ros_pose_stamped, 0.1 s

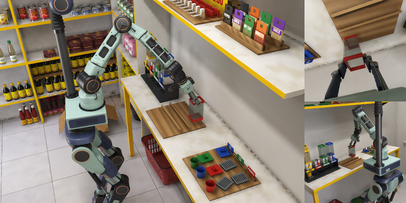R 620 -92 168, 49 6 -87, -12 99 0, 57. Base. Camera 46 -1568 1226, 17 81 -56, 97 -23 -3
pose: {position: {x: 0.6205, y: -0.0920, z: 0.1681}, orientation: {x: -0.058, y: 0.965, z: 0.015, w: 0.256}}
gripper: {position: 0.0573}
base: {forward: 0.0000, left: 0.0000, turn_left: 0.000}

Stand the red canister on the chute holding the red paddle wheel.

pose: {position: {x: 0.6203, y: -0.0926, z: 0.1686}, orientation: {x: -0.058, y: 0.965, z: 0.013, w: 0.257}}
gripper: {position: 0.0515}
